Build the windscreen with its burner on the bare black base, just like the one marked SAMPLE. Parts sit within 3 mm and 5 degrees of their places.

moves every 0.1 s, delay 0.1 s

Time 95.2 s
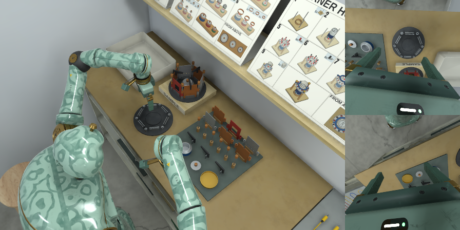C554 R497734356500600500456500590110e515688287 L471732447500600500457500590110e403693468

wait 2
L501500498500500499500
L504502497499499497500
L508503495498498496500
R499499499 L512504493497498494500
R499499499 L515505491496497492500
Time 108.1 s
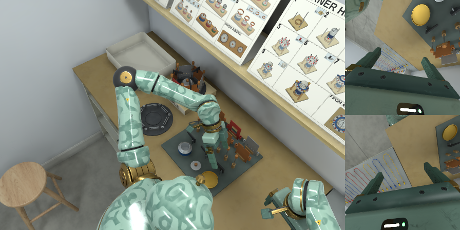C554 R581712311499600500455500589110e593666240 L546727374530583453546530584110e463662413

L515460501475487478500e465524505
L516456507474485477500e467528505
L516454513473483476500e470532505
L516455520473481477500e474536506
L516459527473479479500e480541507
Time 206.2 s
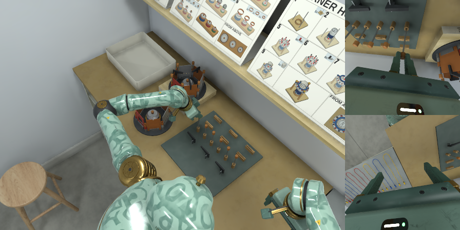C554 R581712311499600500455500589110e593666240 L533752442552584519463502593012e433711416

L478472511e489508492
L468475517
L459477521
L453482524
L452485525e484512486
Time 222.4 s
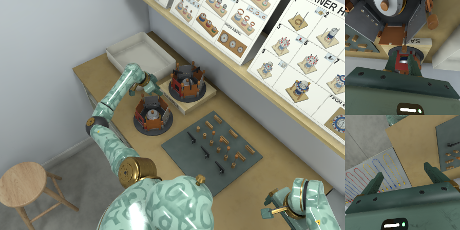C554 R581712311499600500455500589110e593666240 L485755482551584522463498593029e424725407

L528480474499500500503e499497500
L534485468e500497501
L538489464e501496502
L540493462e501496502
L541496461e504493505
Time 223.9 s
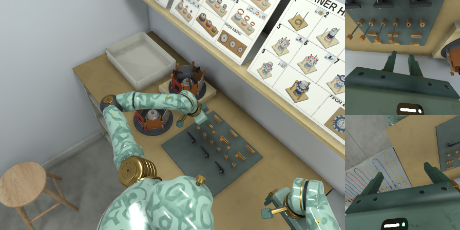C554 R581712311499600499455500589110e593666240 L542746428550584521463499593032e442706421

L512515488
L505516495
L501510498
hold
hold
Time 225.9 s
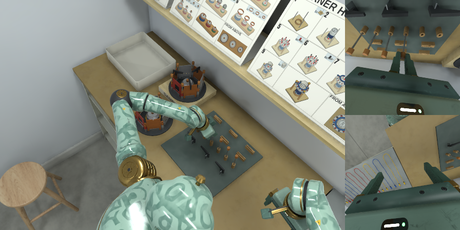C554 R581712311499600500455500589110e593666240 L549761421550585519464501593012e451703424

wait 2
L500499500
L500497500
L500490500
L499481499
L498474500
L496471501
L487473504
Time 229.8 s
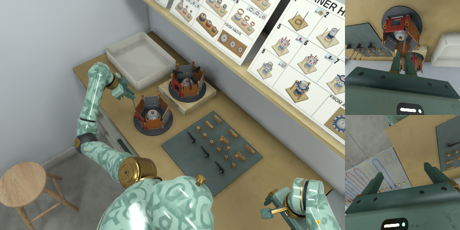C554 R581712311499600500455500589110e593666240 L455741460552584514475499597012e413733393

L500510499
L500507500
L500507500
L500507500
L500507499
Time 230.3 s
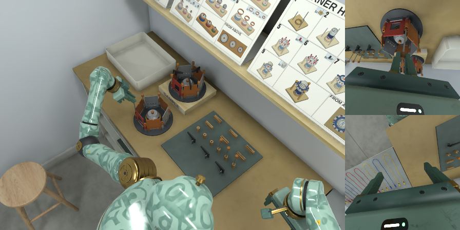C554 R581712311499600500455500589110e593666240 L455746460552584514475499597012e415738392

L500510499
L500513499
L499515500e505511498
L500515500
L500516499
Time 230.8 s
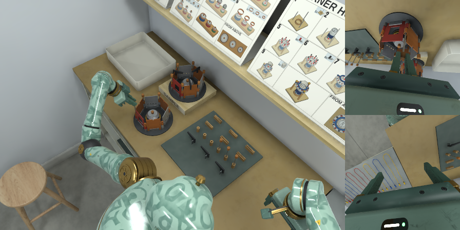C554 R581712311499600500455500589110e593666240 L455752460552584514475499597012e416742390

L500515499e498503494
L500514499
L499512500
L500510500
L500507500499500500500
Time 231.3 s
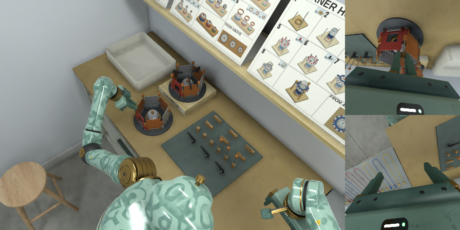C554 R581712311499600500455500589110e593666240 L455760460552584515475498597012e417745387

L500504499
hold
hold
hold
L500500500500500500518
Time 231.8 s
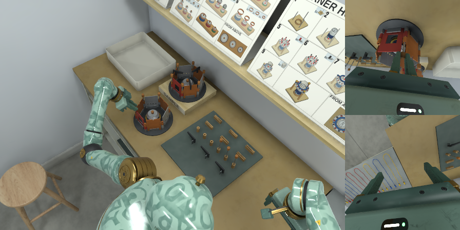C554 R581712311499600500455500589110e593666240 L455761460552584514475499597012e417746387

hold
L500499500
L500497499
L500490499
L502482499
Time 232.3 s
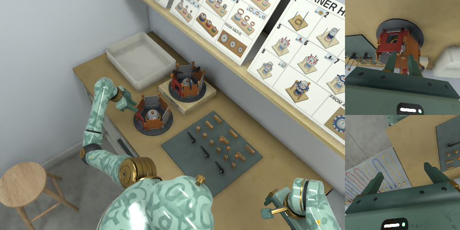C554 R581712311499600500455500589110e593666240 L455760460552584514475499597030e417746387

L508477496e496489505
L515476493
L526478487500499500500
L537481483500498500500e498494502
L544485479e501497504
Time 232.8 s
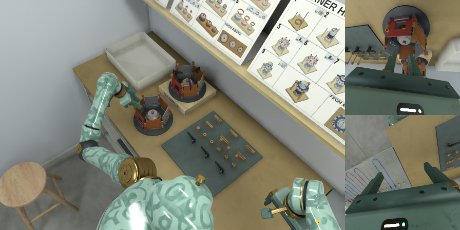C554 R581712311499600499455500589110e593666240 L464749456551585515474498597030e414740389

L548489478500499499500e503498506
L549493476499498499500e504497508
L549495476499498499503e505496510
L550496476e507494514
L551497477500499499500e509492517
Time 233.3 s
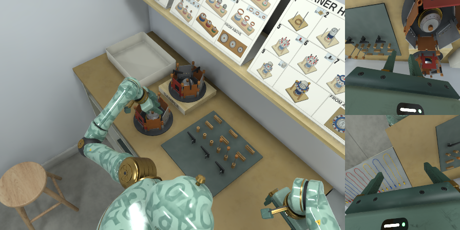C554 R581712311499600499455500589110e593666240 L489745444551585517471499596033e416738392

L551498477500498499500e512490520
L550499476e514486523
L550500476500499499500e517481526
L550500476500498499500e519477528
L550499477e522467530
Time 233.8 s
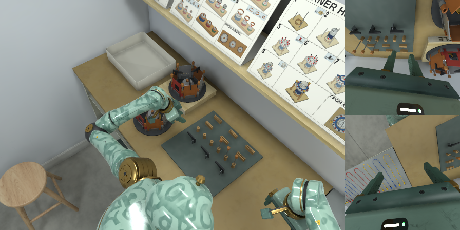C554 R581712311499600499455500589110e593666240 L515745431551584518468499595033e422731404

L550499477500499499500e526458531
L550500477500498499500
L550500477
L549501477500499499500
L547503478500499498500e550462519
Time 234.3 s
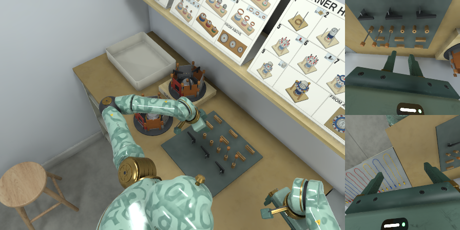C554 R581712311499600499455500589110e593665240 L541746419550584519465499594033e439709419

L538507482500499498500
L527511487499499499500
L515514493
L507516497e511504503
L502511499e504506501
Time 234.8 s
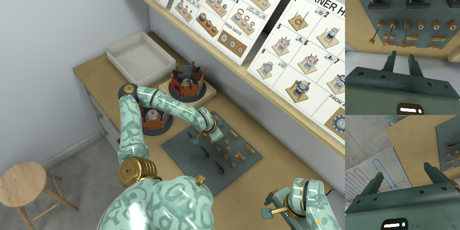C554 R581712311499600500455500589110e593666240 L555752411550584519463501593033e459696425

Le500504501
L500499500
hold
L500500500
L501506501
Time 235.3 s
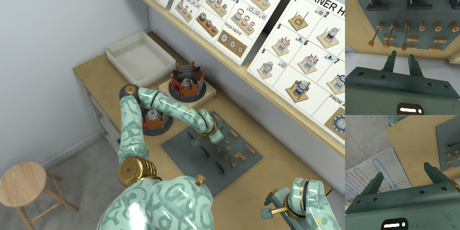C554 R581712311499600500455500589110e593666240 L556754411551584519464501593033e460698425

L501511501499500501500
L500514501
L500514500
L499511500
L499507500
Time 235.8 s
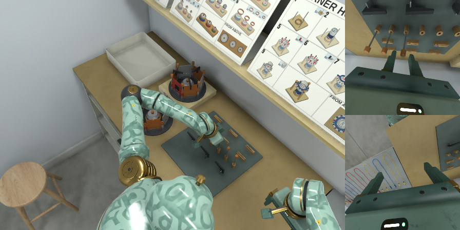C554 R581712311499600500455500589110e593666240 L556760411550585518464501593033e462699426

hold
hold
hold
L500500499500500500467
hold
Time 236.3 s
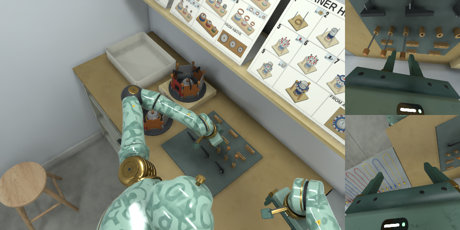C554 R581712311499600500455500589110e593666240 L556761412550585518464501593031e462699426

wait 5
L499500500
hold
hold
hold
hold
L500498499
L500490499
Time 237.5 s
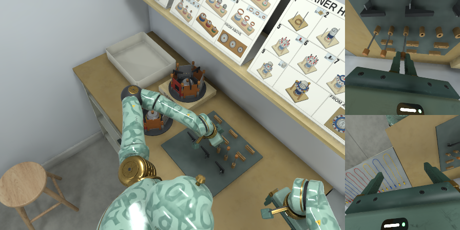C554 R581712311499600500455500589110e593666240 L556761412550584518464501593012e462699426

L499481499
L498472500
L496468503
L489470510
L480474517
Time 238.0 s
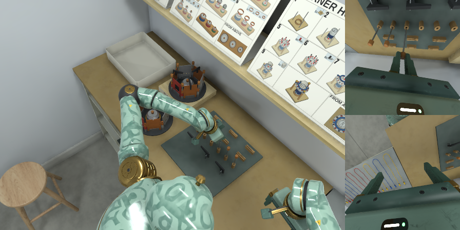C554 R581712311499600500455500589110e593666240 L555751412550584518464501593012e459698425

L471476525
L464478531
L461482535
L460484536
L459486536501499500500e471526484
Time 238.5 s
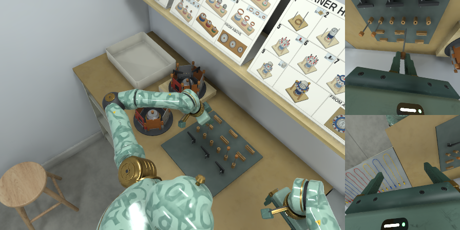C554 R581712311499600500455500589110e593666240 L540739426551584518464501593012e441706420

L458487536e476526485
L459489536501500500500e480522486
L459490537e484515488
L458491537e488512490
L458491536e492511492
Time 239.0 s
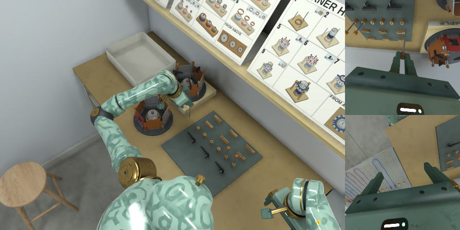C554 R581712311499600500455500589110e593666240 L519732445551584519464501593012e429717413

L460493535e493509493
L462497533e494507494
L469504527501499501500e497507496
L479509519
L488514511
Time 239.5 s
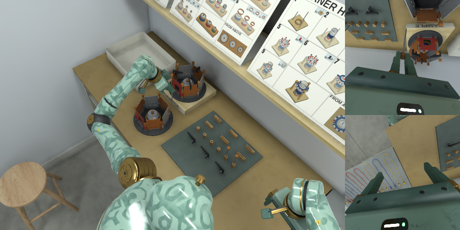C554 R581712311499600500455500589110e593666240 L500730462551584520464500593012e426722410

L494517505
L498511501
L499504500
hold
hold
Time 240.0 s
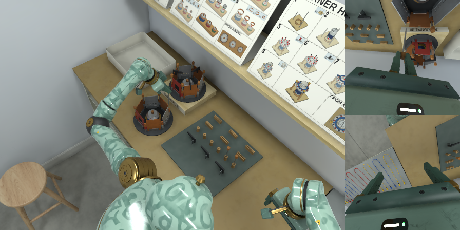C554 R581712311499600500455500589110e593666240 L497736465551584520463500593012e425724408

L500506500
L501513500500500501500
L501516499
L500515499
L500513499e499509496
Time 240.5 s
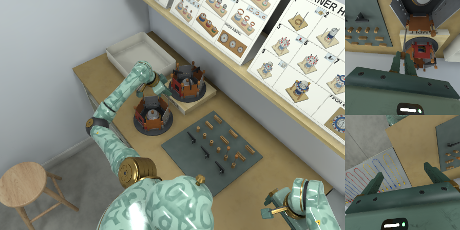C554 R581712311499600500455500589110e593666240 L497741465550584520463499593012e424725407

L499511500
L500508500
L500506500
L500506499
L499507499
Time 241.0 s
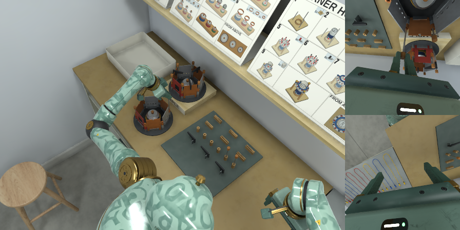C554 R581712311499600500455500589110e593666240 L497746465550584520463499593012e424728406

L499510500
L500513500
L500515500e500507497
L500515500e500510496
L500515500
